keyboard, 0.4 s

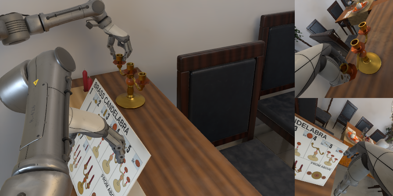R -116 517 574, 1 100 0, 97 -1 25, 104, tips 9 -10 133, 25 112 135, 7 113 135, -11 113 131. L -108 632 1348, 1 100 0, -98 1 19, 24, tips 15 -30 134, 25 -73 136, 5 -68 135, -11 -47 61. Base. Camera 806, 1 53 85, 100 -2 0

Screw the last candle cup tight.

L> a1 r1 z4 thumb -1 3 0 index 0 -3 0 middle 0 -3 1
